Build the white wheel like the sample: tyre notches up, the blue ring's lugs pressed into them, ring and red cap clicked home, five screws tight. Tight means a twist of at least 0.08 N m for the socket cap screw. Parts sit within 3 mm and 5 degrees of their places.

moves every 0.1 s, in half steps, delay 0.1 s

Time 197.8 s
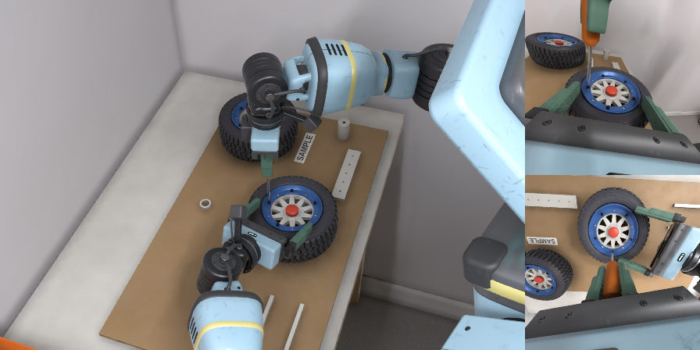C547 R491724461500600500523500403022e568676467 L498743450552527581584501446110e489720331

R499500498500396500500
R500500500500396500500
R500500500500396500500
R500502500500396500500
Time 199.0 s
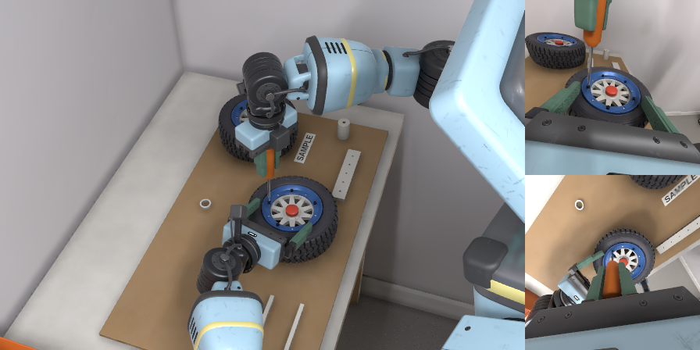C547 R491724460500600500559500581022e568674467 L498743450552526581584501446110e489720331

R500508500500438500500
R498514501502488499500
R498512501500544500500
R500506500500590500500
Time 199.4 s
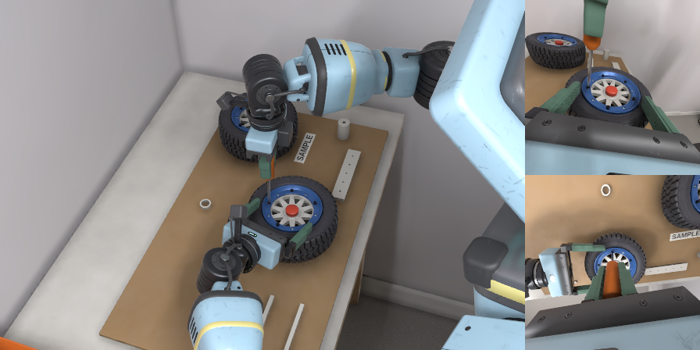C547 R491725460500600500532500595022e568675467 L498743450552527581584501446110e489720331

R498506501500610500500
R498506501499614498500
R498506501497614499500e500512500
R498506501500618500500
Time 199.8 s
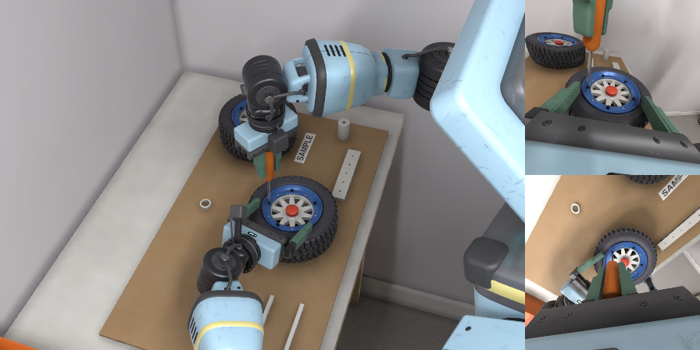C547 R491725460500600500595500532022e568676467 L498743450552526581584501446110e489720331

R498506501500620500500
R499506503500618500500
R499506503500616500500
R499506503500616500500
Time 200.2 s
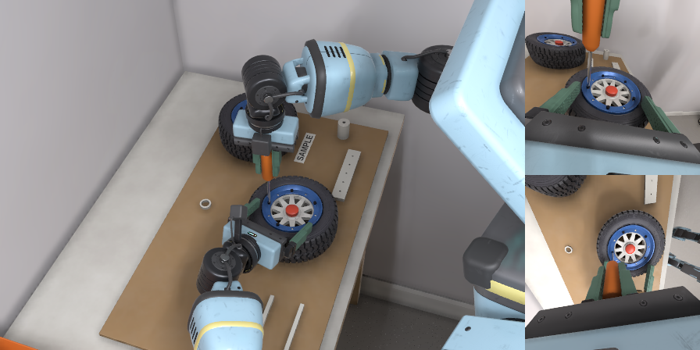C547 R491725460500600500585500447022e568676467 L498743450552526581584501446110e489720331

R499506503500616500500
R499506503500618500500
R499506503500618500500
R499506503500616500500
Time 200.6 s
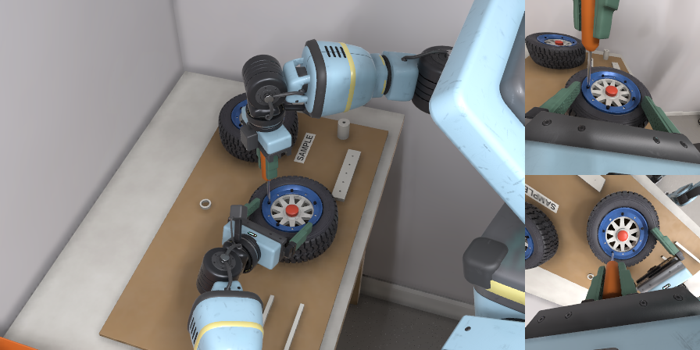C547 R491725461500600499525499403022e568677467 L498743450552526581584501446110e489720331

R499506503500614500500
R499506503500614500500
R499506503500612500500
R499506503499612498500
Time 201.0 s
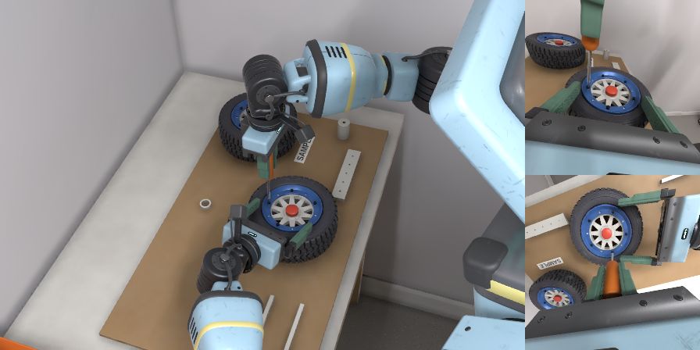C547 R491725461500600499443499418022e568677467 L498743450552526581584501446110e489720331

R501506502499614498500
R500506500502614499500e500514500
R500506500502614499500
R501506502499614498500
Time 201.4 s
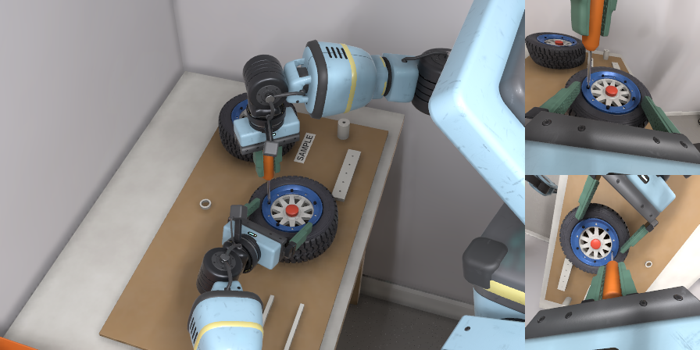C547 R491725461500600500401500489022e568679467 L498743450552526581584501446110e489720331

R499506503497614499500
R501506502499616498500
R500506500500604500500
R500506500500560500500
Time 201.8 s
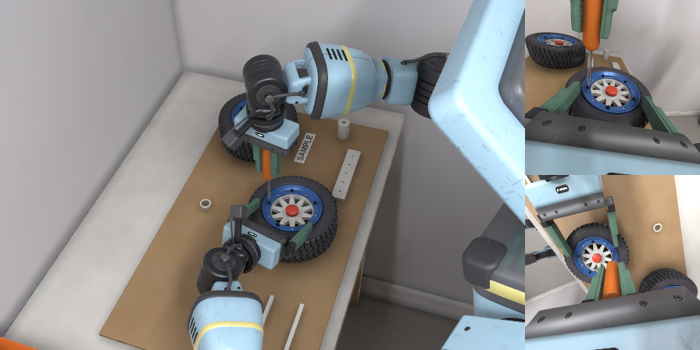C547 R491726460500600500432500574022e568680467 L498743450552526581584501446110e489720331

hold
hold
R499498503499490498500
R499492503500472500500
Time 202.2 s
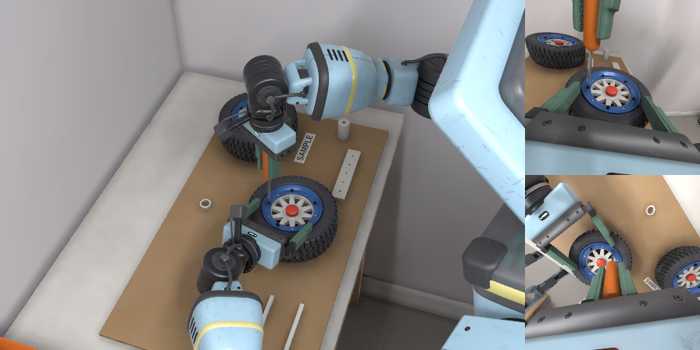C547 R491726461500600500437500578022e568680467 L498743450552527581584501446110e489720331

R500490500500438500500
R500496500502404499500
R498500501503388501500
R498500501501386502500
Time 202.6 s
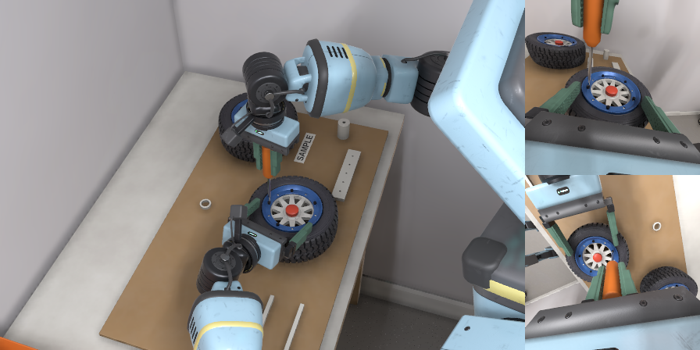C547 R491724461500600500403500522022e568678467 L498743450552527581584501446110e489720331

R498500501500386500500
R498502501500386500500
R500502500500384500500
R500500500500384500500
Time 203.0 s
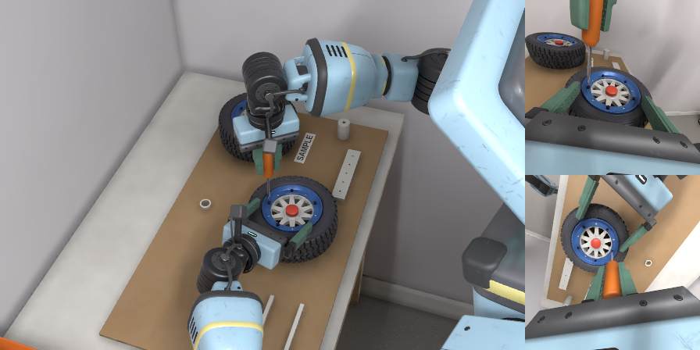C547 R491724461500600500421500439022e568677467 L498743450552527581584501446110e489720331

R498500501501386502500
R498502501501386502500
R500502500502384499500
R498500501502386499500
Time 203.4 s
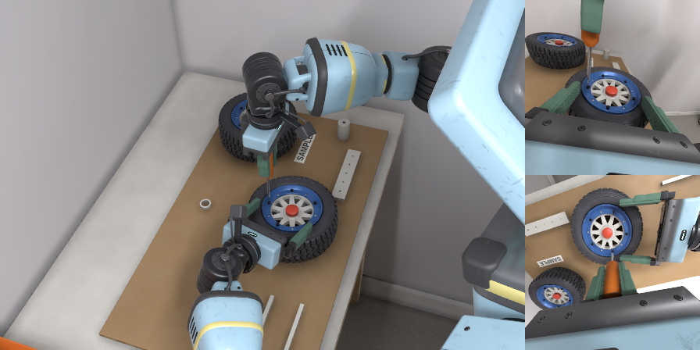C547 R491724461500600500496500400022e568677467 L498743450552527581584501446110e489720331

R498500501500386500500
R500500500500386500500
R500500500501384502500
R500500500500386500500
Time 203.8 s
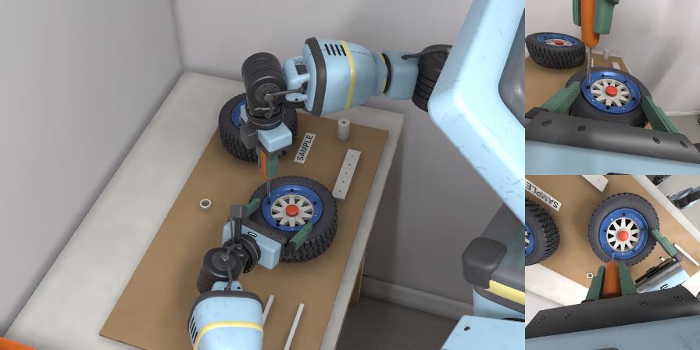C547 R491724461500600500566500425022e568676467 L498743450552527581584501446110e489720331

R500502500500386500500
R498502501500386500500
R501500502500386500500
R500500500500386500500
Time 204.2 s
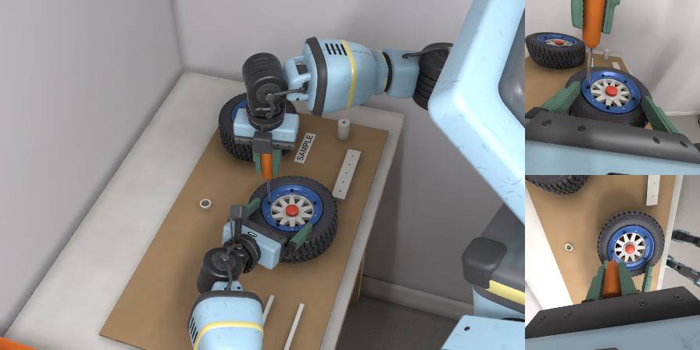C547 R491724461500600500600500503022e568675468 L498743450552527581584501446110e489720331

R500502500500386500500
R498502501503386501500
R498500501503386501500
R501500502500394500500
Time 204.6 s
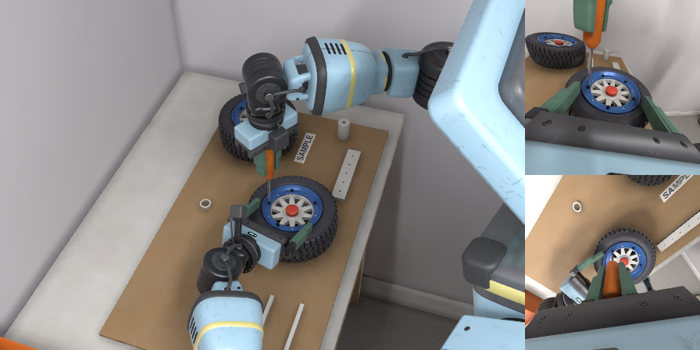C547 R491724460500600500562500579022e568675468 L498743450552527581584501446110e489720331

R501508502500432500500
R498514501500484500500
R498512501500544500500
R498506501499590498500
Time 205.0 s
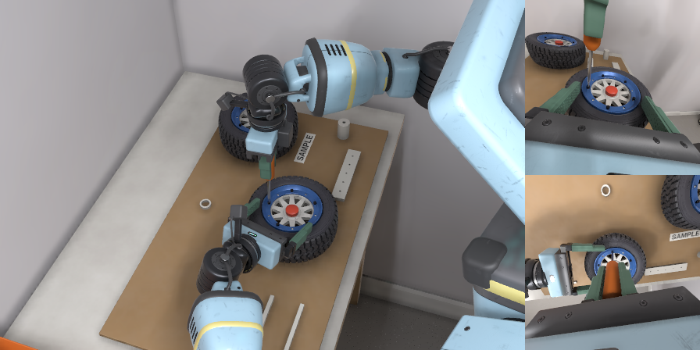C547 R491726461500600500532500595022e568675468 L498743450552527581584501446110e489720331

R498506501499608498500
R500506500500614500500
R500506500500616500500
R499506503498616501500
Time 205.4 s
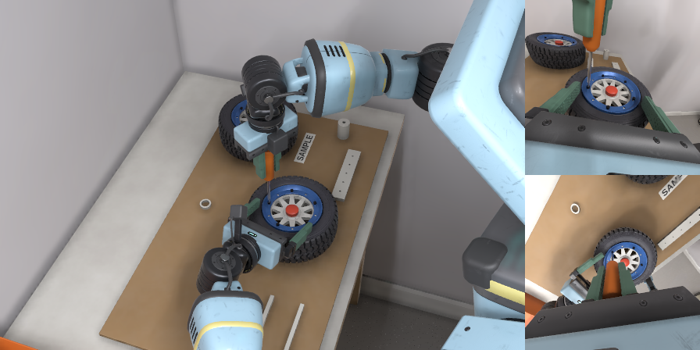C547 R491726460500600500590500543022e568676468 L498743450552526581584501446110e489720331

R498506501497620499500
R498506501499620498500
R498506501500618500500e499512498
R498506501500618500500
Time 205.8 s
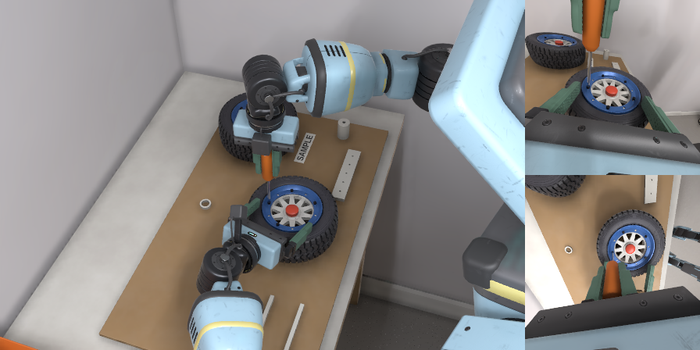C547 R491726461500600500590500456022e568677467 L498743450552526581584501446110e489720331

R499506503500618500500
R499506503500614500500
R499506503500612500500
R499506503500614500500
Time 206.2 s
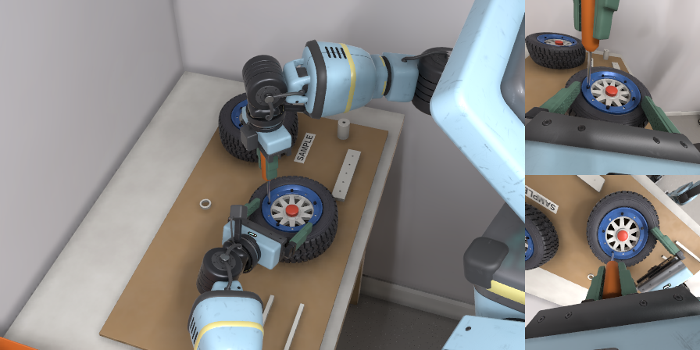C547 R491726461500600499514499401022e568677467 L498743450552526581584501446110e489720331

R499506503500614500500
R499506503500614500500
R499506503499614498500
R499506503499616498500
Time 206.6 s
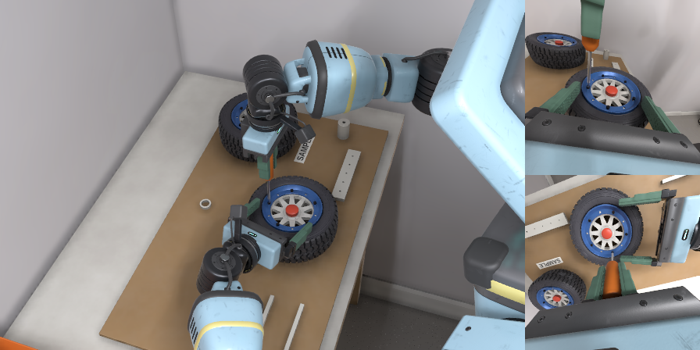C547 R491726461500600499435499424022e568678467 L498743450552526581584501446110e489720331

R500506500502614499500
R500506500502612499500
R499506503499612498500
R499506503499614498500
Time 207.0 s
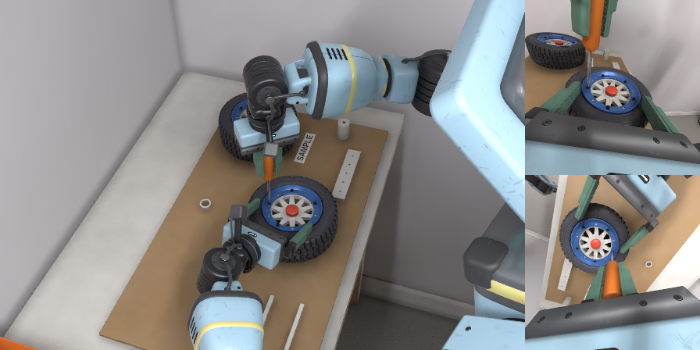C547 R491726461500600500401500489022e568679467 L498743450552526581584501446110e489720331

R500506500500614500500
R500506500500614500500
R501506502499602498500
R499506503499560498500
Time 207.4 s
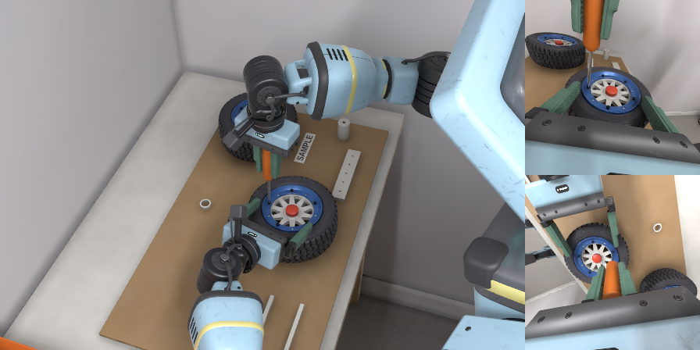C547 R491726461500600500425500567022e568679467 L498743450552526581584501446110e489720331

R500506500500522500500
R500506500
hold
R499504503499498498500
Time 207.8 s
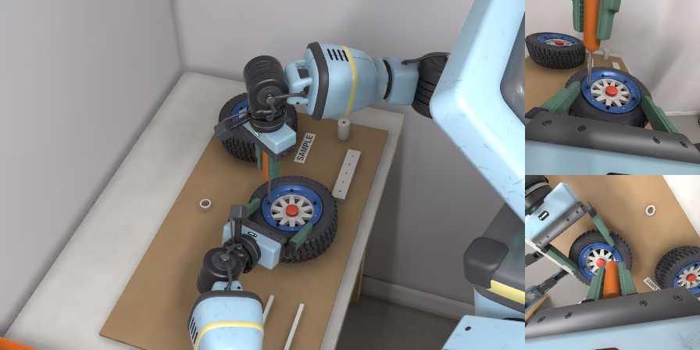C547 R492726461499600500438500579022e568680467 L498743450552527581584501446110e489720331

R498498501499490498500
R500492500502472499500
R500490500503432501500
R499496503500400500500
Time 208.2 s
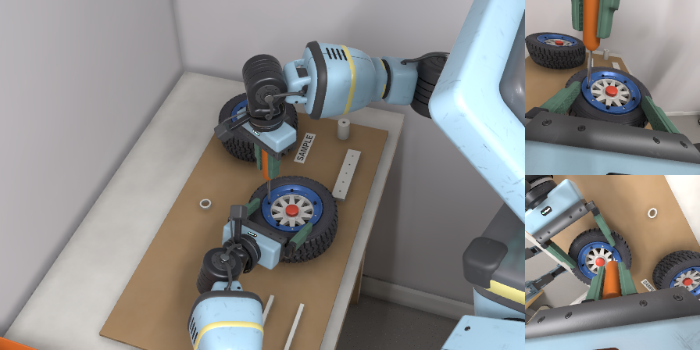C547 R491725461500600500425500566022e568678467 L498743450552526581584501446110e489720331

R499500503500390500500
R498500501500386500500
R498500501501384502500
R499502498501384502500
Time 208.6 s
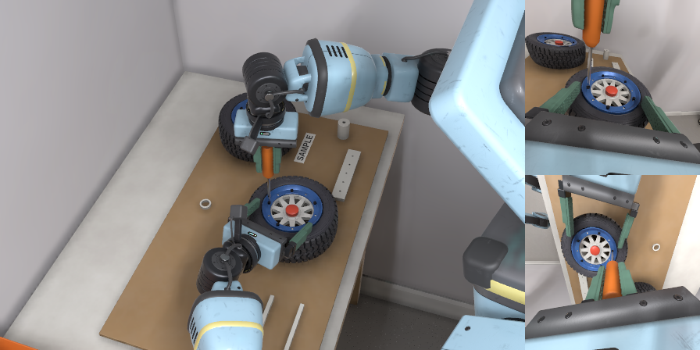C547 R491724461500600500401500488022e568677467 L498743450552527581584501446110e489720331

R500502500500386500500
R498500501502386499500
R498500501501384502500
R498502501500386500500
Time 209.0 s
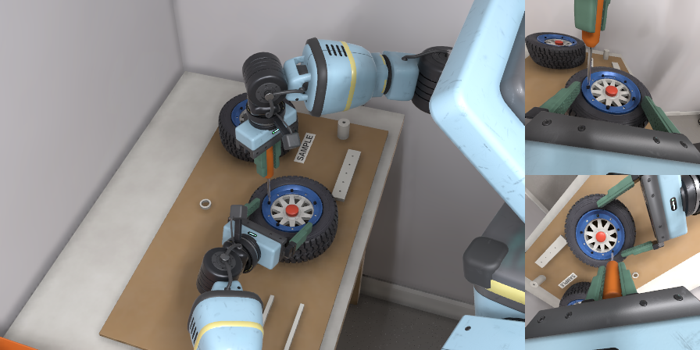C547 R491724461500600500456500410022e568676467 L498743450552526581584501446110e489720331

R498502501500386500500
R499500498501386502500
R500500500501386502500
R501500502502384499500
